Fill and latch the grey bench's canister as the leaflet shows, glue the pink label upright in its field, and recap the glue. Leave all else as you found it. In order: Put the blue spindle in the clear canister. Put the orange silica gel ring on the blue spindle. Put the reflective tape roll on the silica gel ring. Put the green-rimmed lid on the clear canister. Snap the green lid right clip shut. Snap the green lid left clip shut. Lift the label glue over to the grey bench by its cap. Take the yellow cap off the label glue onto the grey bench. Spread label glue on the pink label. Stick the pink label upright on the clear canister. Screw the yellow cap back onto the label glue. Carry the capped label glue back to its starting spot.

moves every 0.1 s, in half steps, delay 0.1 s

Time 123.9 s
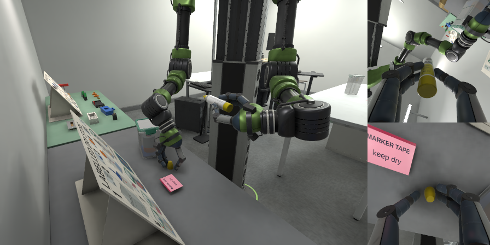C523 R487610406496600499414497551032t500475645i512524646m488524647e496531496 L526544391445493584420533450016t500516644i512483646m488484646e591530436

L479518538458498531500
L478518536458498531500
L479518538460498531500
L481518538460498531500
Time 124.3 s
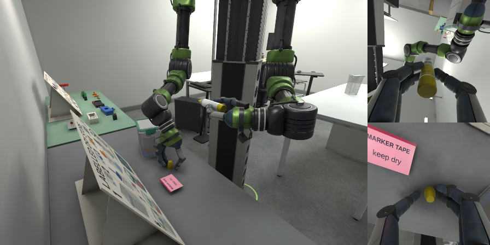C523 R487610406496600499414497551032t500475645i512524646m488524647e496531496 L523548397445503584417507445016t500516644i512483646m488484646e591531442

L479518538460498529500
L479518538458498529500
L479518538458498529500
L479518538458500529500
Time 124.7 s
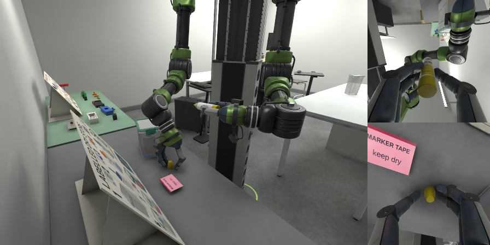C523 R487610406496600499414497551032t500475645i512524646m488524647e496531496 L519551402443513581418481446016t500516644i512483646m488484646e592532447

L481518538458500529500
L481518538458498529500
L481516538458498529500
L481516538457498527500
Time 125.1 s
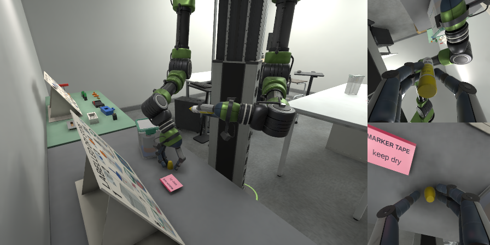C523 R487610406496600499414497551032t500475645i512524646m488524647e496531496 L517554407441521578422459452016t500516644i512483646m488484646e593533451

L479516538457498525500
L479518540457498525500
L479518538457498525500
L481518538455498524500
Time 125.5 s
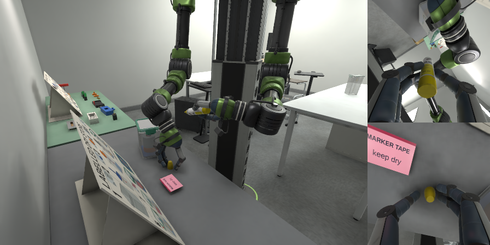C523 R487610406496600499414497551032t500475645i512524646m488524647e496531496 L513557414436530570432436466016t500516644i512483646m488484646e595533458

L481516538455496524500
L481516538454496522500
L483518537454496520500
L483518537454498520500
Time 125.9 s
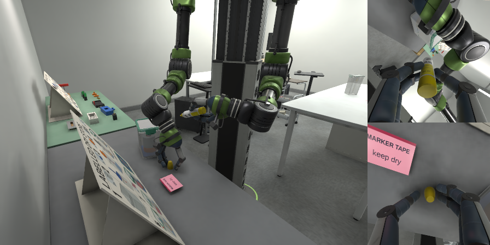C523 R487610406496600499414497551032t500475645i512524646m488524647e496531496 L509560419430539560441421483016t500516644i512483646m488484646e598533463

L483518537453498518500
L483516537453498516500
L482516535452498514500
L482516535452498514500
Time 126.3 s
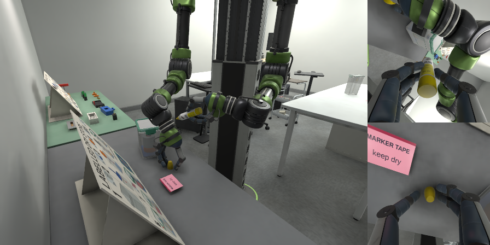C523 R487610406496600499414497551032t500475645i512524646m488524647e496531496 L506564425426546548449414504016t500516644i512483646m488484646e602533468

L482516534450498513500
L484518535450498513500
L484518533449500511500
L486518534451502508500
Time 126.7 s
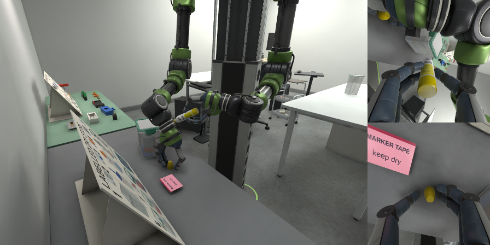C523 R487610406496600499414497551032t500475645i512524646m488524647e496531496 L504566429422552536454414524016t500516644i512483646m488484646e605532471

R500496500 L486516533450502507500
R500478500 L486518534450504505500
R500458502498500500500 L486518533449504503500
R501438504492500502500 L486518533449506503500
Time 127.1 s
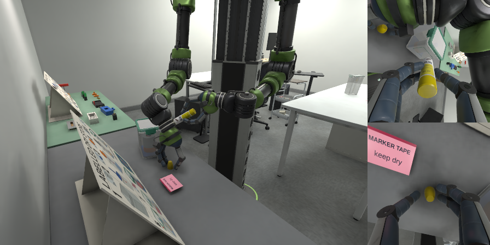C523 R487607406496600499414498551032t500475645i512524646m488524647e496531497 L501570434420557520458424551016t500516644i512483646m488484646e611531475

R503428505486500502500 L486518533449506501500
R507420511474502503500 L486518533450508498500
R510416514463502501500 L486518533450510496500
R514406521457504501500 L487518530451510496500
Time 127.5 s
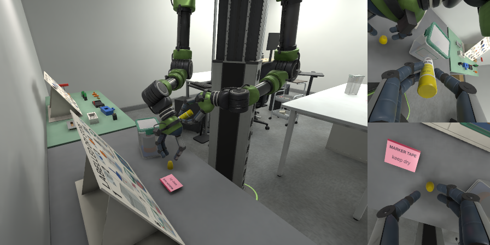C523 R487595406495599487414502551032t500475645i512524646m488524647e498532506 L498573439421561506461442571016t500516644i512483646m488484646e615530475

R517396525456506499500 L487520530451512494500
R520394528462506497500 L487520530451512494500
R520400528468506496500 L487520530450514492500
R516418523478506495500 L487522530452514490500
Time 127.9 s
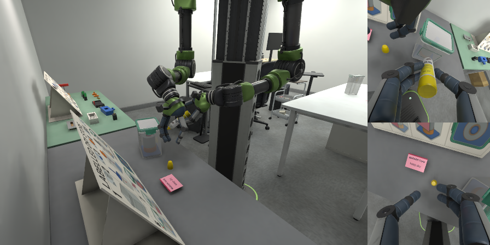C523 R490579410495594466416514552032t500475645i512524646m488524647e503533520 L496577443423564494464465586016t500516644i512483646m488484646e619529472

R513438517484504496500 L487522528452514490500
R507462511 L487522528452514490500
L486522526454514489500
L488520526456514490500
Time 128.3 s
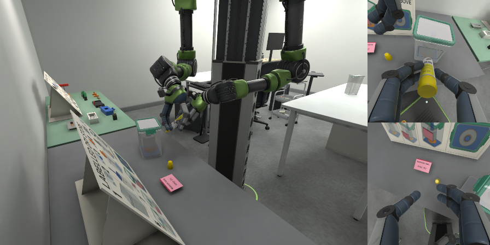C523 R491571412496592460417519552032t500475645i512524646m488524647e504533525 L494580446426565484469488594016t500516644i512483646m488484646e620529469

L487518522463512491500
L490514517469510493500
L493510512478506493500
hold
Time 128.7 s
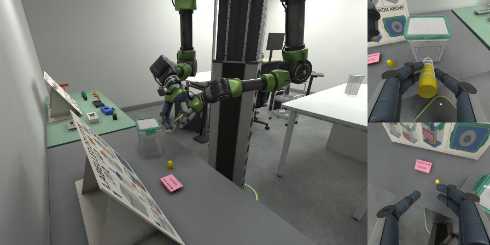C523 R491571412496592460417519552032t500475645i512524646m488524647e504533525 L492583449427564476475509596016t500516644i512483646m488484646e620530465

L499502504493502498500
hold
hold
hold
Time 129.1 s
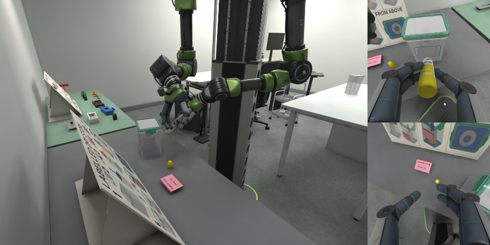C523 R491571412496592460417519552032t500475645i512524646m488524647e504533525 L492584450428564474476513596016t500516644i512483646m488485646e620530464

hold
hold
R502500500 L502500501
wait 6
L499492482
L496484462
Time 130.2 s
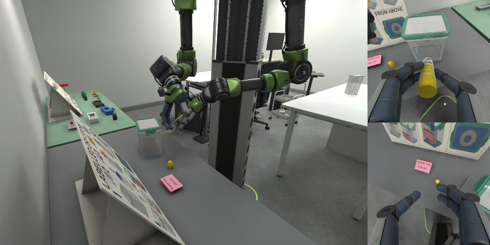C523 R491571412496592460417519552032t500475645i512524646m488524647e504533525 L492584450428564474476513596016t500516644i512483646m488485646e620530464

L492478451
L489480455
L485486475
L483492496
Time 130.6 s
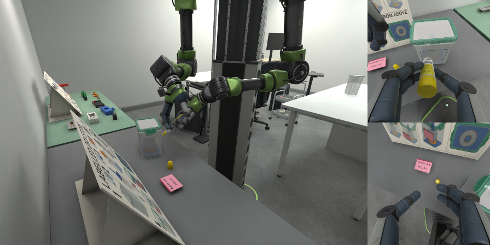C523 R491571412496592460417519552032t500475645i512524646m488524647e504533525 L491581444428564474477513596016t500516644i512483646m488485646e617531466

L482496519
L482498535
L483498546
L483498548
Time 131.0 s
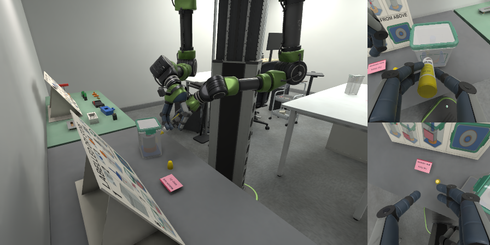C523 R491571412496592460417519552032t500475645i512524646m488524647e504533525 L488581444428564474476513596016t500516644i512483646m488485646e615531465

L483498548
L485502545
L487512536
L494522524
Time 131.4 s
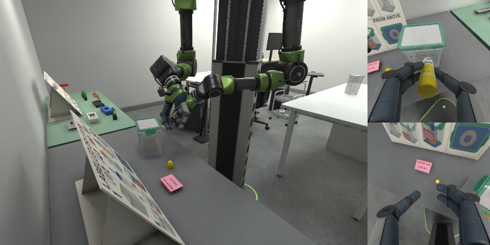C523 R491571412496592460417519552032t500475645i512524646m488524647e504533525 L485581452428564473476513596016t500516644i512483646m488485646e614531462

L501524504
L510518483
L514510467
L518504458
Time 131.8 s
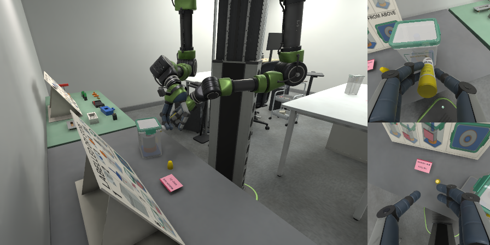C523 R491571412496592460417519552032t500475645i512524646m488524647e504533525 L485584453428564474476513596016t500516644i512483646m488485646e613531462

L518500456
L517500454
L518502456
L515508461
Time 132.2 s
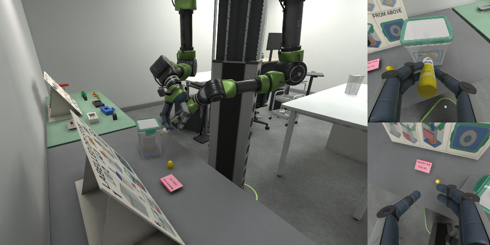C523 R491571412496592460417519552032t500475645i512524646m488524647e504533525 L488585445428564474477513596016t500516644i512483646m488485645e614531464

L511518479
L503526497
L494522518
L488514534
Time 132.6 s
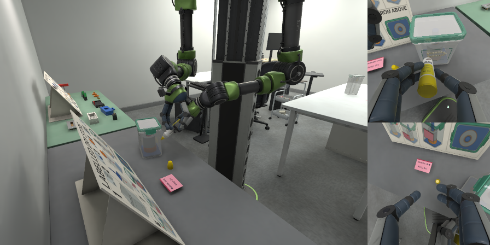C523 R491571412496592460417519552032t500475645i512524646m488524647e504533525 L489588442428564474477513596016t500516644i512483646m488485646e614531465

L484504543
L485500547
L484498550
L486498549
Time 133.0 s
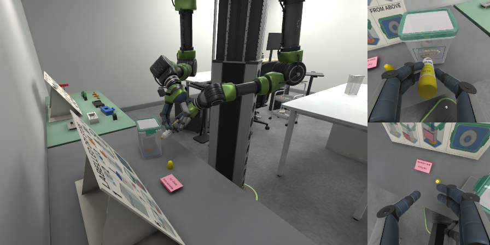C523 R491571412496592460417519552032t500475645i512524646m488524647e504533525 L487589448428564473476513596016t500516644i512483646m488485645e613532463

L497498544
L510498539
L526498530
L533500523
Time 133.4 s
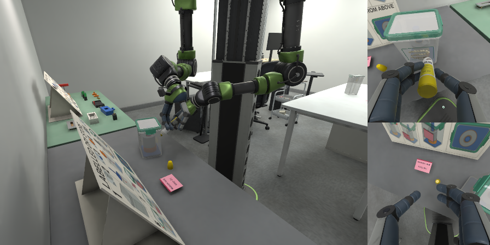C523 R491571412496592460417519552032t500475645i512524646m488524647e504533525 L486589454428564473476513596016t500516644i512483646m488485645e614531462

L529500515
hold
L507498504
hold
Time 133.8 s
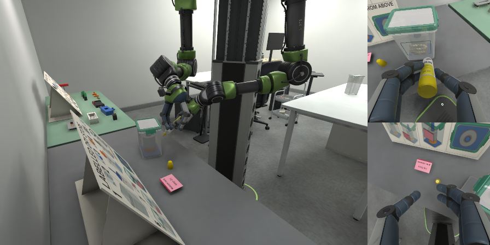C523 R491571412496592460417519552032t500475645i512524646m488524647e504533525 L490589457428564474476513596016t500516644i512483646m488485645e618531461

hold
R498514486501506498500t500491500i500509500m500508500 L503494497507498502500
R498532468505512497500t500483500i500517500m500517500 L506488492516496504500
R493560442509520496500t500484500i500516500m500516500 L513480484529492507500
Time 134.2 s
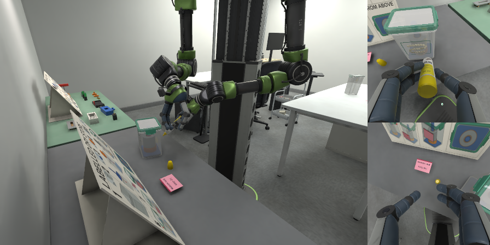C523 R491572411496592460418520553040t500471645i512527646m488528647e503533523 L490588457428564474476511596016t500516644i512483646m488485645e618530462

R492580421513526495500i500511500 L515474478537490509500
R491590409521528493500 L516470473544488511500
R492592405529530491500 L513468472547486513500
R492584411535528491500 L513468472547486513500
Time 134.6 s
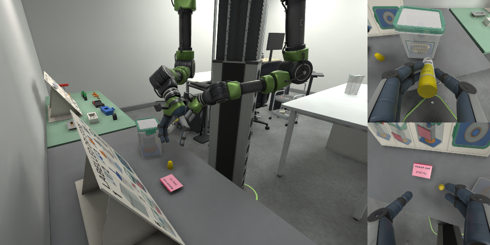C523 R490585399495595469426517566066t500458645i512541647m488541647e499533508 L492585454426565484471491595016t500516644i512483646m488485645e620530466

R492574421539526490500 L515470471547486513500
R495560433537524493500 L515470471549488512500
R496548445533522494500 L515472471548488510500
R498536461526516496500 L515472469548488510500
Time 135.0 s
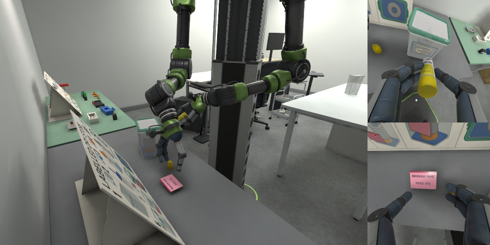C523 R488597386497599490438506578066t500458645i512541647m488541647e496528487 L494580449423563495465464587016t500516644i512483646m488485645e620529471

R499524473519512495500 L515472469548488509500
R500512485 L515472469550488508500
R500504494 L515474471549490506500
L515476471550492504500
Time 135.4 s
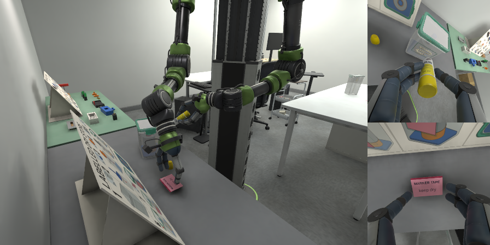C523 R488601382499600501443499582066t500458645i512541647m488541647e494525478 L497576444420560507462441571016t500516644i512483646m488485645e617530474

L515476469550494504500
L515474469550494502500
L516476467549494500500
L517476469551496497500
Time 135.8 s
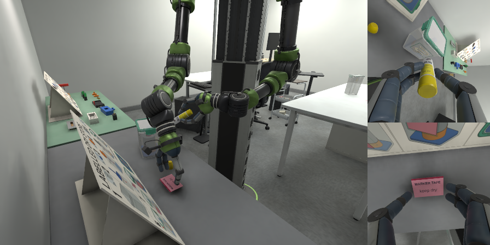C523 R488601382499600501443499582066t500458645i512541647m488541647e494525478 L499572440419555519461425553016t500516644i512483646m488485645e613530474

L517478469550498495500
L517478469550500495500t500483493i500519492m500516493
L517478469550500493500
L516478467549502492500
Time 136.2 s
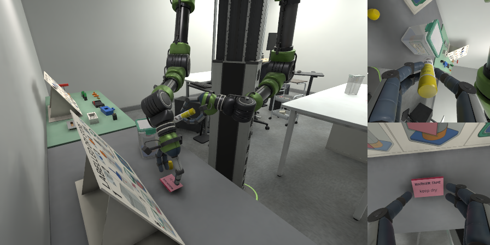C523 R488601382499600501443499582066t500458645i512541647m488541647e494525478 L502568434420549534458413527016t500516644i512483646m488485645e607531473

L518478466551502489500
L518476466550502487500
L518478466550502487500
L518478466548504486500
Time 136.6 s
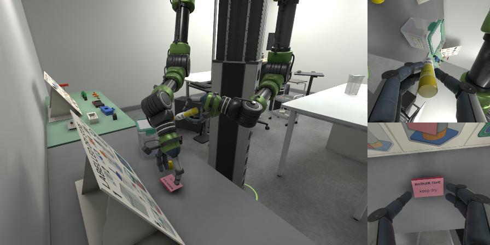C523 R488601382499600501443499582066t500458645i512541647m488541647e494525478 L505565429423542548453412502016t500516644i512483646m488485645e603532469

L518478466547504484500
L518478466547506482500
L520478464547504482500
L520478464546504480500
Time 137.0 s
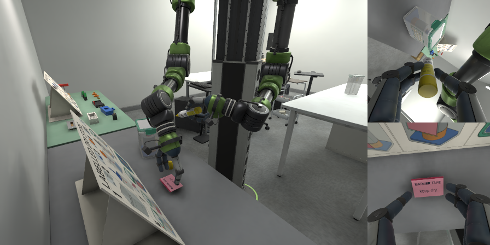C523 R488601382499600501443499582066t500458645i512541647m488541647e494525478 L507561424428535560445419481016t500516644i512483646m488485645e599533465

L520476464546504480500
L520478466546504478500
L520478464545504476500
L520478464543504475500
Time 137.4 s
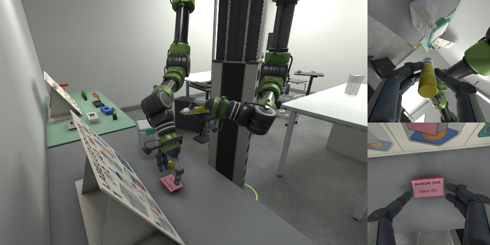C523 R488601382499600501443499582066t500458645i512541647m488541647e494525478 L511558418433526569436433463016t500516644i512483646m488485645e597533460

L520478464543504475500
L520478464543504473500
L520478464543504473500
L520476464542504471500
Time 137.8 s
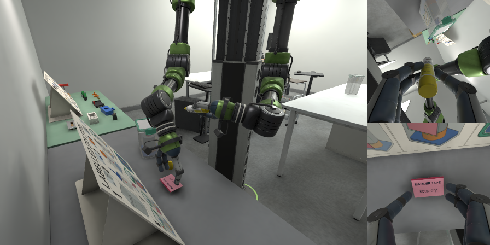C523 R488601382499600501443499582066t500458645i512541647m488541647e494525478 L514555413437519576427451452016t500516644i512483646m488485645e595533456

L520478466542502471500
L520478466542502471500
L520478466542502471500
L520478464540502469500
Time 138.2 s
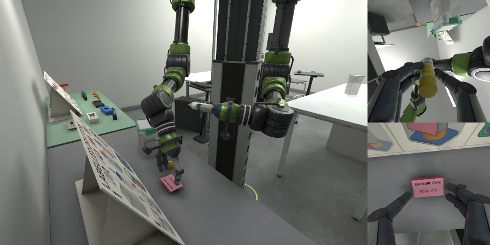C523 R488601382499600501443499582066t500458645i512541647m488541647e494525478 L517551407441510580421475444016t500516644i512483646m488485645e593533452

L520478464540502469500
L520478464540504469500
L520476466540504469500
L520476466540504469500
